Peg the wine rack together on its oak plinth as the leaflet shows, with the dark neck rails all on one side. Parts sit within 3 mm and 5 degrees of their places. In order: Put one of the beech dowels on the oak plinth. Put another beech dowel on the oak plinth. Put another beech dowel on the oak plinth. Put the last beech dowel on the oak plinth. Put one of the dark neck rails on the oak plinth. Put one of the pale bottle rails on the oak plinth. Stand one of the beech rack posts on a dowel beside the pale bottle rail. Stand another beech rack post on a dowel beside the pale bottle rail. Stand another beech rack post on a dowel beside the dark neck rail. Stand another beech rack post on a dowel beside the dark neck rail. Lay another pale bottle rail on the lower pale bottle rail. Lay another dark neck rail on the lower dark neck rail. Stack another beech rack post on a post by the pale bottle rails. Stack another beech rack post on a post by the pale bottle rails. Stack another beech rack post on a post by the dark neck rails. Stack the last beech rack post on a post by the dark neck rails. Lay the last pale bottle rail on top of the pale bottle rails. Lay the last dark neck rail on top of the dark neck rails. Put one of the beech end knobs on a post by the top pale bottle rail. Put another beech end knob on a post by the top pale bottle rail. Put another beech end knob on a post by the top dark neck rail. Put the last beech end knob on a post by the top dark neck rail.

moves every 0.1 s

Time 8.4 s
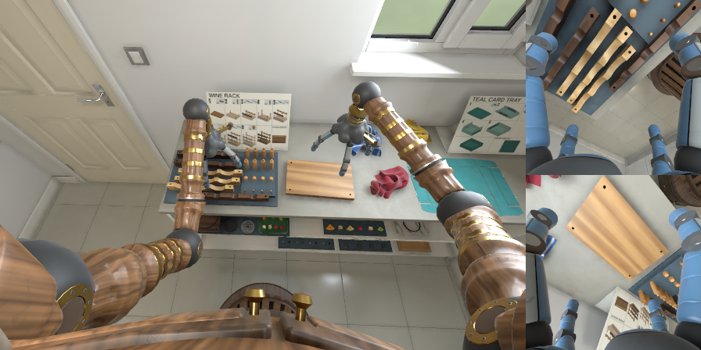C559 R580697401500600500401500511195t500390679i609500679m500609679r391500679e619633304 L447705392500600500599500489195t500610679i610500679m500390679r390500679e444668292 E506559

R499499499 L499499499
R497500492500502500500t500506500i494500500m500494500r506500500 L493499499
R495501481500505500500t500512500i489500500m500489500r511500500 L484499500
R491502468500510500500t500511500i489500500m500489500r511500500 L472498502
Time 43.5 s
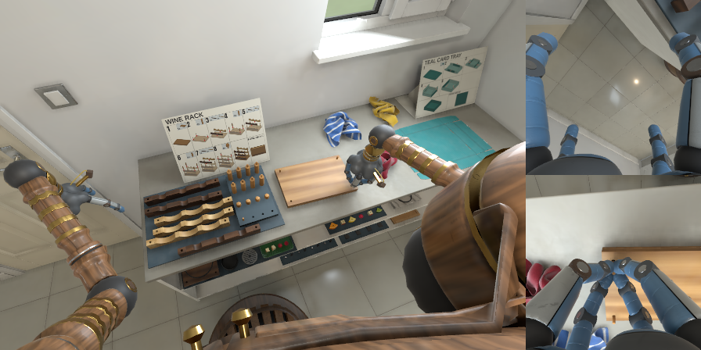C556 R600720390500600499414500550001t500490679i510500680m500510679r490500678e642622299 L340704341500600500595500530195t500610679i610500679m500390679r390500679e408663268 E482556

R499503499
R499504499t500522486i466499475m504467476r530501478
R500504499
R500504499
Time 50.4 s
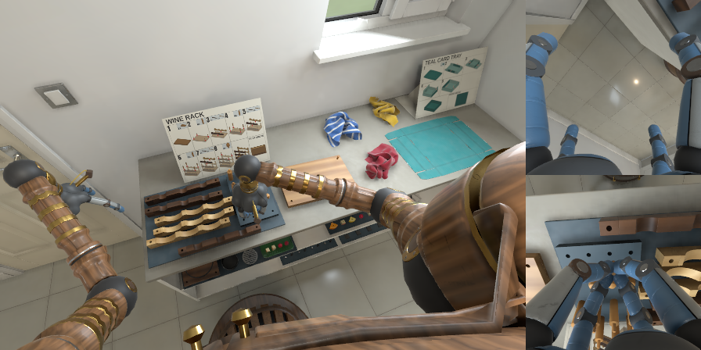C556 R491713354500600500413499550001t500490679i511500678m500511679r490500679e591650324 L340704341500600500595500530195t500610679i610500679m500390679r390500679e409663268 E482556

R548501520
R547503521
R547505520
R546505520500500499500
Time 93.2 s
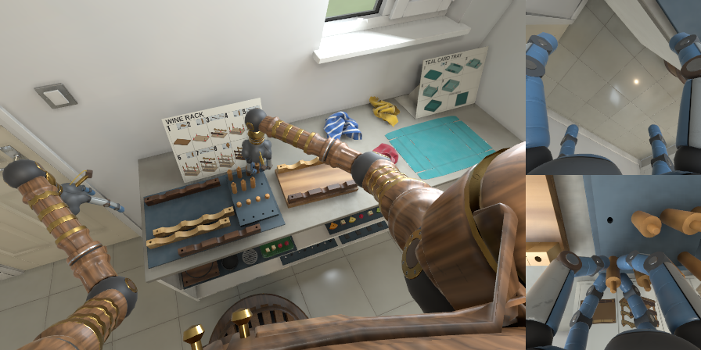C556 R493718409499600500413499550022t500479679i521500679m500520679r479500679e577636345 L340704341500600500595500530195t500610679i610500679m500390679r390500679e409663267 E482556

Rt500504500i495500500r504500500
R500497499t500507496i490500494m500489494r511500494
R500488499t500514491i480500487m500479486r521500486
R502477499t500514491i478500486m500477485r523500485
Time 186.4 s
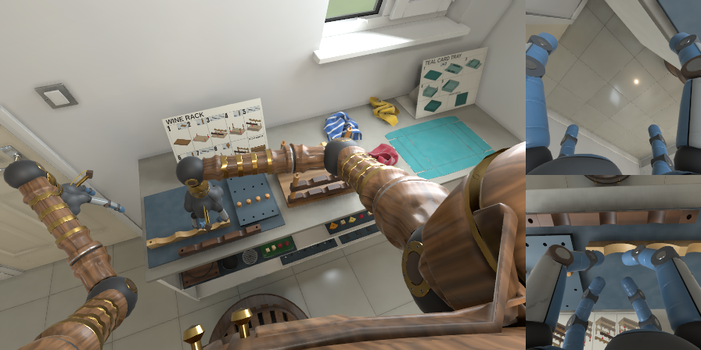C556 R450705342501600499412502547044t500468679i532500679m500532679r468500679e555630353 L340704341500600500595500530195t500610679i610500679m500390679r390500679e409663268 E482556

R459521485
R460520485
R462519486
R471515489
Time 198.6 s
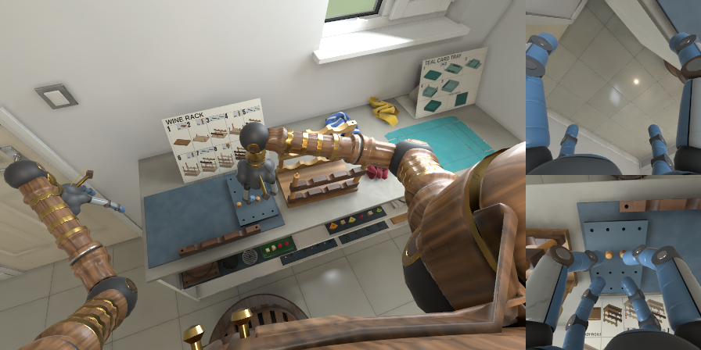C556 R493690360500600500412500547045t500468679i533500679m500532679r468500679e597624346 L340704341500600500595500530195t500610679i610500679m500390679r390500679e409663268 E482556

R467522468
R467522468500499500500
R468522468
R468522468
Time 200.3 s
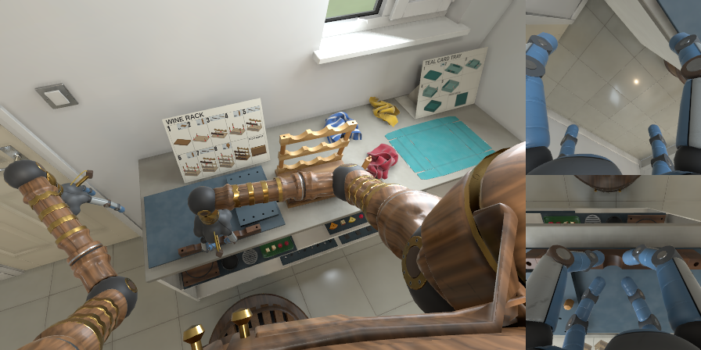C556 R459716328500600500410500545045t500468679i533500679m500532679r468500679e562644341 L340704341500600500595500530195t500610679i610500679m500390679r390500679e409663268 E482556

hold
hold
hold
R502509499
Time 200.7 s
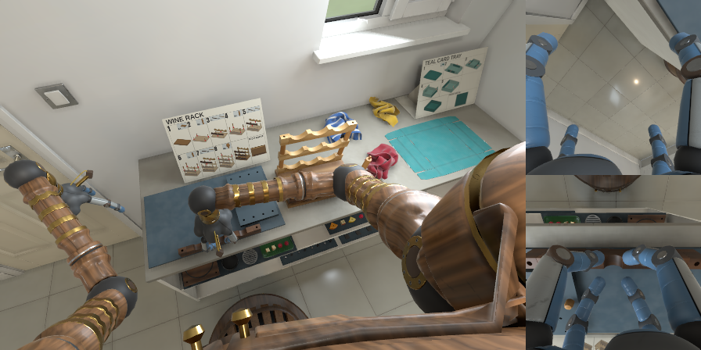C556 R459717328500600500410500545045t500468679i533500679m500532679r468500679e563644341 L340704341500600500595500530195t500610679i610500679m500390679r390500679e409663268 E482556

R502518498499501500500
R502521499
R502519499t500504500i497500500m500496500r503500500e499502498
R502511499501500500500t500506500i494500500m500494500r506500500
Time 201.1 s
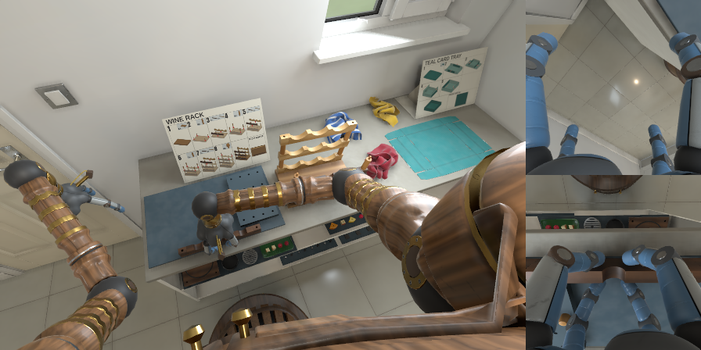C556 R460725328501600499411501545041t500470679i531500679m500531680r469500679e563646339 L340704341500600500595500530195t500610679i610500679m500390679r390500679e409663268 E482556

R501504500t500506500m500494500
Rt500502499i497500499m500498499r502500499
Rt500505497i495500497m500494497r506500497
Rt500508496i490500495m501489495r511499495
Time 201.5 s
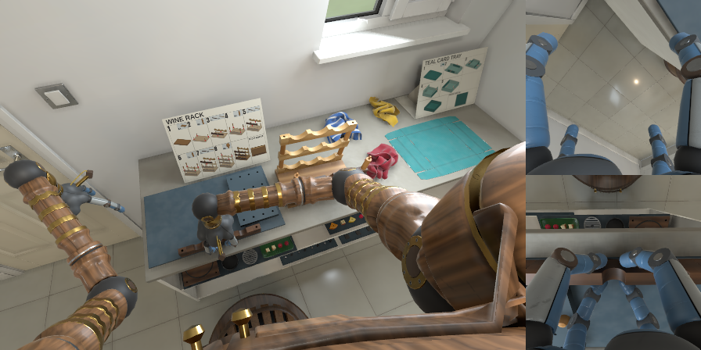C556 R460726328500600500411500545033t500474679i527499678m499526679r473501679e563646339 L340704341500600500595500530195t500610679i610500679m500390679r390500679e409663268 E482556

R501497499t500510495i488501494m501486493r514499493
R501489499t500506497i493502497m502492496r509498496
R502479500r508496496
R504465501i494504497m503494497
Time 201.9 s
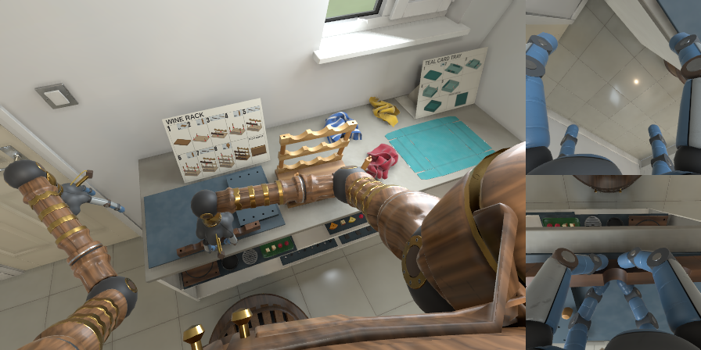C556 R460720328500600500411500545029t500475678i525498677m498524678r475503678e563645340 L340704341500600500595500530195t500610679i610500679m500390679r390500679e409663268 E482556

R508455504t500506497i493504497m503492496r509494496
R516452507t500507497i491504496m503491496r510494495e513484514
R523454511t500508496i490504495m504489495r512494494
R530458514i490505495
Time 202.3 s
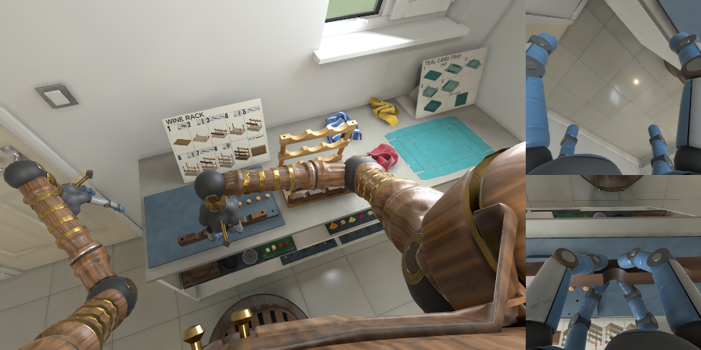C556 R468699332500600500411500545028t500475678i525498677m498524677r475502678e569639345 L340704341500600500595500530195t500610679i610500679m500390679r390500679e409663268 E482556

R534462516m504490495r512493494
R538466518499501499500
R540470519e536483503
R542473521500501499500e539481502
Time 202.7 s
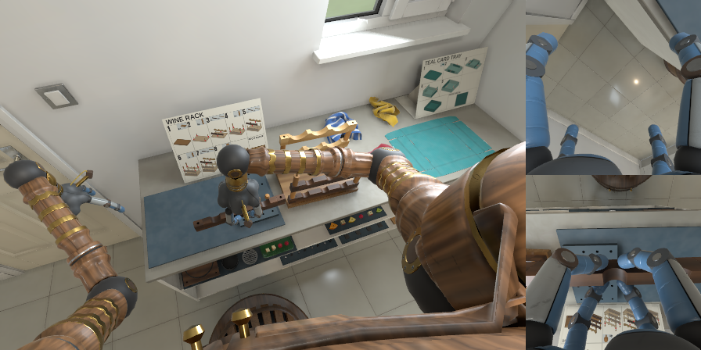C556 R484685340500600500411500546028t500475678i525498677m498524677r475502678e585632346 L340704341500600500595500530195t500610679i610500679m500390679r390500679e409663268 E482556

R543475521i491506496m505490495r512492494e540481498
R543477521e540481495
R544479522e540481493
R545481522500501499500m506490495r512491494e540482490
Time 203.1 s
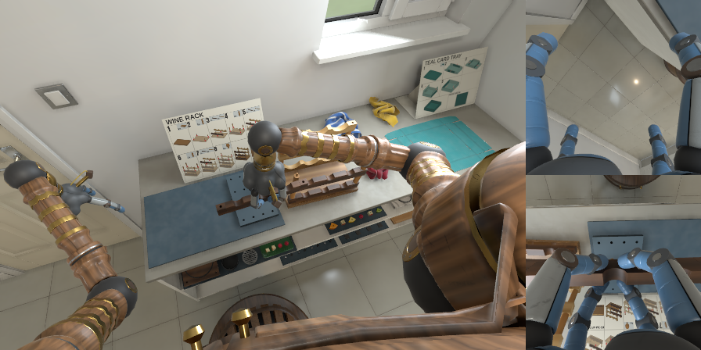C556 R501676349500600500411500546028t500475678i525498677m498524677r475502678e603624343 L340704341500600500595500530195t500610679i610500679m500390679r390500679e408663268 E482556

R545482522e539482487
R545482522500501500500e537482485
R545483521i490507495r512491494e536482483
R545484522499501499500e532481484
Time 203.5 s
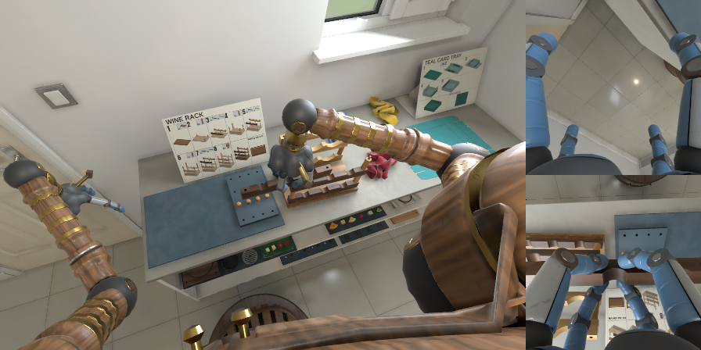C556 R523668360499600500412499548028t500475678i525498677m498524677r475501678e621616336 L340704341500600500595500530195t500610679i610500679m500390679r390500679e408663268 E482556

R545484522
R545485522500501499500
R545486522i491507495m507491495e527479483
R545488522e529465487
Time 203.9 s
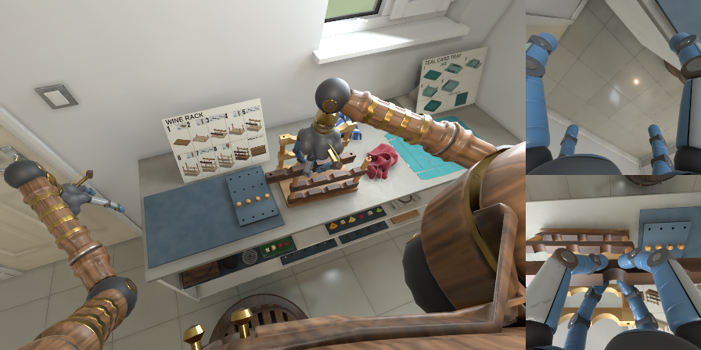C556 R541662370500600499413500549028t500475678i525499677m498524677r475501678e635608327 L340704341500600500595500530195t500610679i610500679m500390679r390500679e408663268 E482556

R545489522501501499500e527464487
R545493522e521479483
R541499519500501500500e515491483
R529506513e508498488
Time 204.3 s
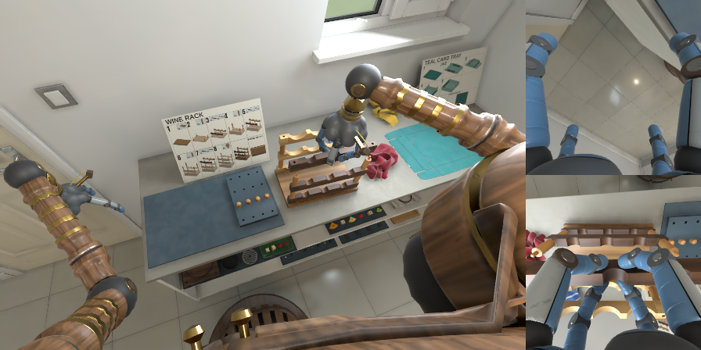C556 R561660380500600499413500550028t500475678i525499677m498524677r475501678e645597319 L340704341500600500595500530195t500610679i610500679m500390679r390500679e408663268 E482556

R516511507t499509496i491508496m508491496e502503494
R505508502e500503499
hold
R499498499
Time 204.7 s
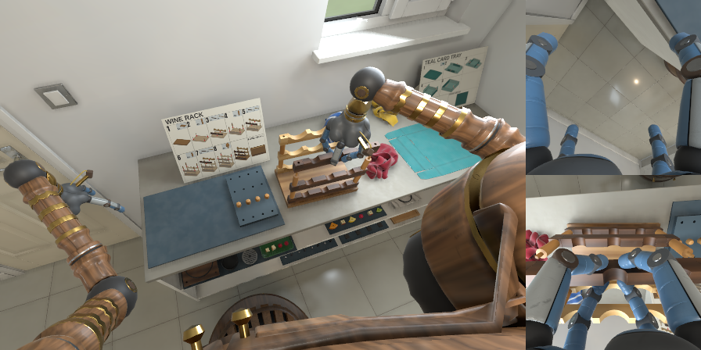C556 R565663382500600499413500550029t500476678i525499677m498524678r475501678e646598316 L340704341500600500595500530195t500610679i610500679m500390679r390500679e408663268 E482556

Rt499508496m509490495
R500499498
R500501497
R499503497
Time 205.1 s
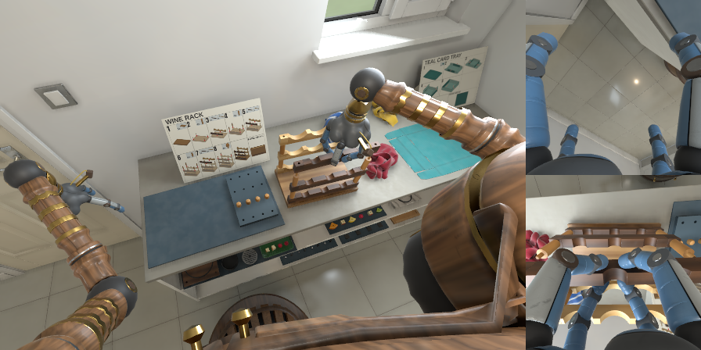C556 R566664382500600500413501550029t500476678i525499677m499524678r475502678e646598316 L340704341500600500595500530195t500610679i610500679m500390679r390500679e408663268 E482556

R499504497500501500500
R500504496
R500503496500501501500
R500503497
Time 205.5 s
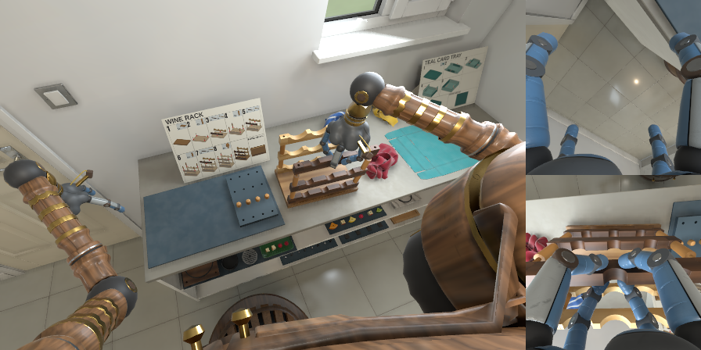C556 R566666381499600499414500551029t500476678i525499677m499524678r475502678e646600315 L340704341500600500595500530195t500610679i610500679m500390679r390500679e408663268 E482556

R500504497
R500504498
R499503499t499509495i490509495
R499503499
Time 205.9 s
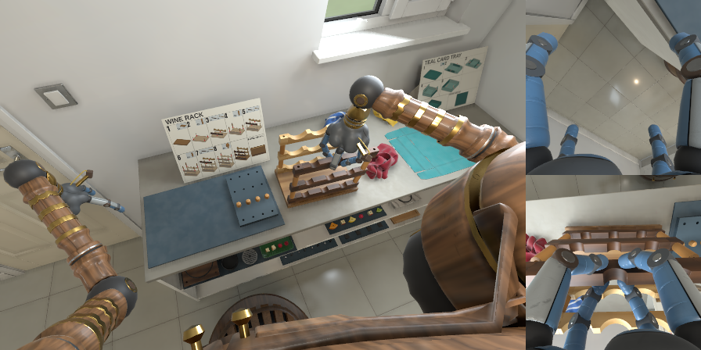C556 R566668381499600499414500551029t500476678i525499677m499524678r475502678e646601314 L340704341500600500595500530195t500610679i610500679m500390679r390500679e408663268 E482556

R499503498
R500503498
R500504498
R499504499
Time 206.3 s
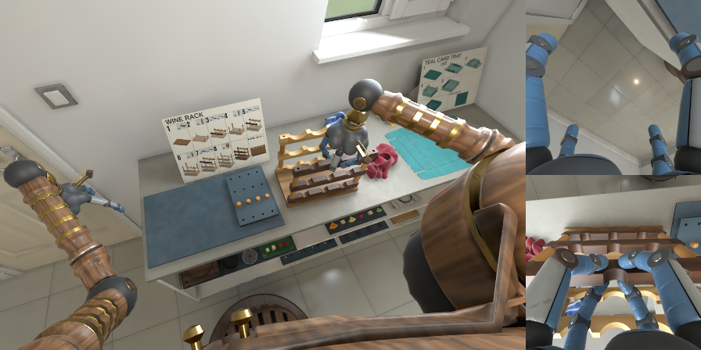C556 R566671381499600499414500551029t500476678i525499677m499524678r475502678e646602313 L340704341500600500595500530195t500610679i610500679m500390679r390500679e408663268 E482556

R499503499
R499503499
R500502498
hold
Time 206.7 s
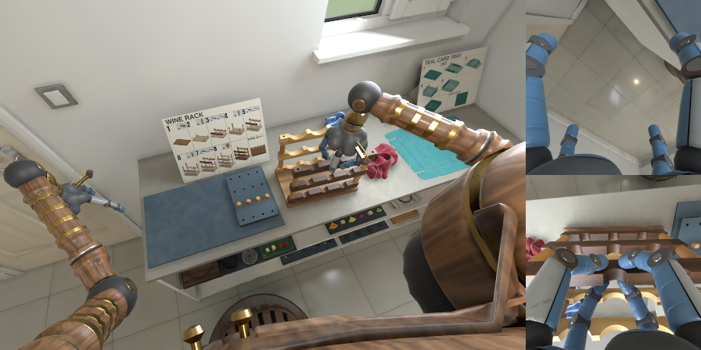C556 R566672381499600499414500551028t500476678i525499677m499524678r475502678e646603313 L340704341500600500595500530195t500610679i610500679m500390679r390500679e408663268 E482556

hold
R499500499
hold
R499501499t499504498i495504498m504495498r506496497
Rt500500501i499500500m500499500r501500500
R500502498t500499500i501500500m500501500r499500500
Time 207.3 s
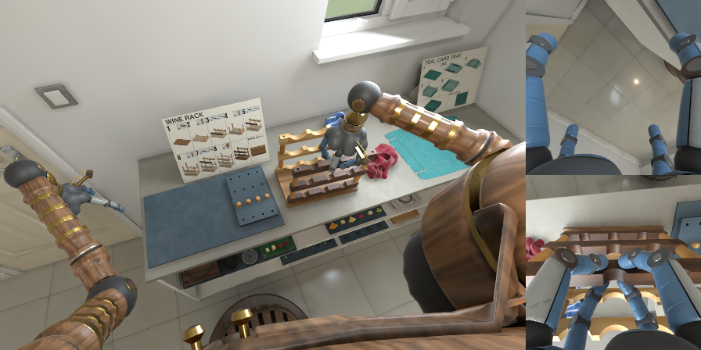C556 R566672381499600500414500551029t500475678i525499677m498524678r475502678e646603314 L340704341500600500595500530195t500610679i610500679m500390679r390500679e408663268 E482556

Rt500498500i502501500m501502500r498499500
Rt500498499i503501500m501502500r498499500
Rt500497500i503501500m501503500r497499500
Rt500493500i507501500m502507500r493498500
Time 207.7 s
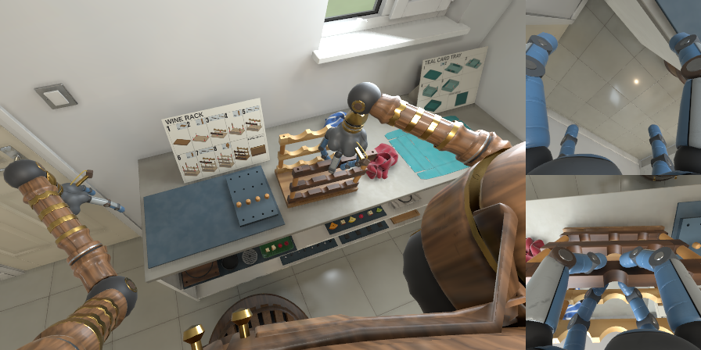C556 R566673381499600499414500551035t500472678i528499677m498527678r472502678e646604313 L340704341500600500595500530195t500610679i610500679m500390679r390500679e408663268 E482556

Ri507501501r494498501
R499490498t500496501i504501501m501505501
R499475498i502500501
R496467499t500504501i496500501m501497501r504499501e501483510
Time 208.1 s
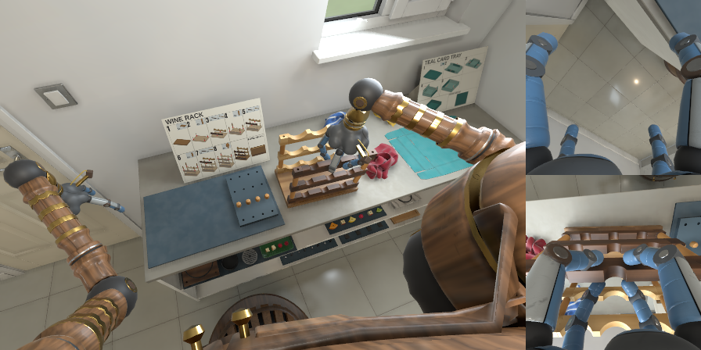C556 R566668381499600500414500551047t500466679i534500678m499533679r467500679e646601314 L340704341500600500595500530195t500610679i610500679m500390679r390500679e408663268 E482556

R490468498t500505500m501496500r505500500e498483515
R480476497t500506500i495500500m500495500r506500500
R467488497t500505500i494500500m500495500r505500500
R456496496t500502499i496500499m500497499r503500499
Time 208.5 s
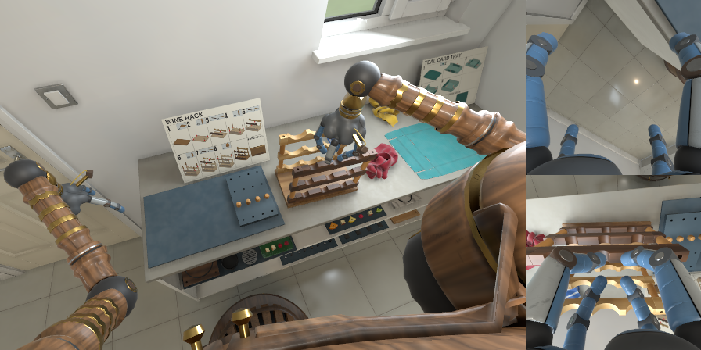C556 R557658380499600500414500551036t500473679i529500679m500528679r472500679e643597322 L340704341500600500595500530195t500610679i610500679m500390679r390500679e408663268 E482556

R450499496t500508496i487500494m500488494r513500494
R448499495t500502499i497500499m500498499r503500499e468504537
R448500494t500506498i493500497m500493497r508500497e465503537
R448500494t500508497i489500495m500489495r511500495e463504535
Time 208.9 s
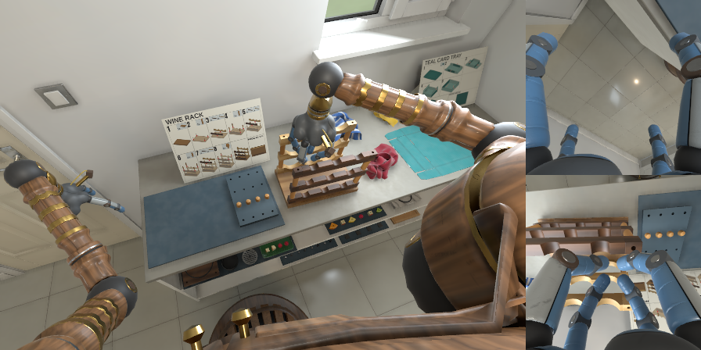C556 R535658378500600499414500551024t500478677i521500676m500522676r480500676e630599337 L340704341500600500595500530195t500610679i610500679m500390679r390500679e408663268 E482556

R448499494t500508496i488500494m500488494r512500494
R451499495t500494503i508500504m500507504r491500504
R455500496501499500500m500512507
R465505496t500492504
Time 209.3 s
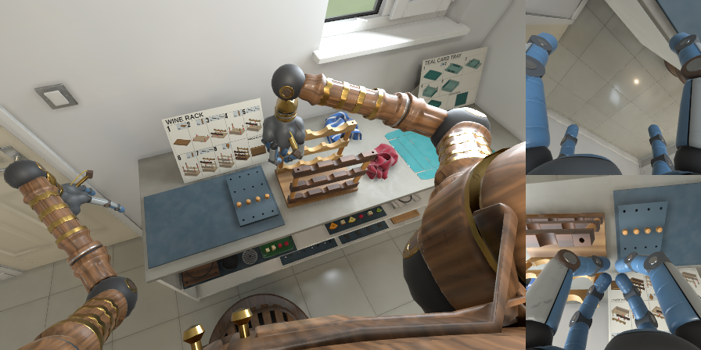C556 R513658377501600500414501551024t500478677i521500677m500521677r479500677e612601351 L340704341500600500595500530195t500610679i610500679m500390679r390500679e408663267 E482556

R478515497
R488528497e490514500
R494540498e494517496
R496548499e495522492
